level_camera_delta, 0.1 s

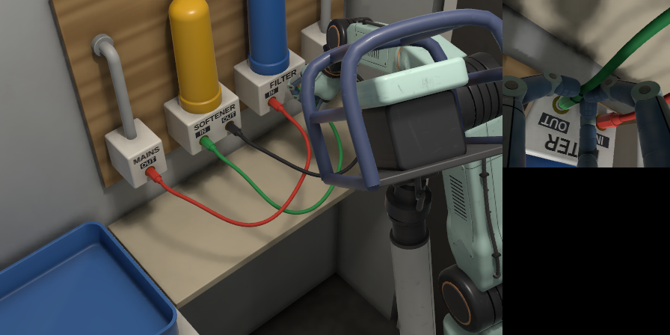R 61 1084 1239, -31 90 32, -72 0 -69, 4, tips 0 -15 133, 3 4 133, -7 7 133. Camera 1276, -4 72 70, 100 6 0

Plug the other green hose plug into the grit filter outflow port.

R497500504500500500510t500521485i478485475m522484476
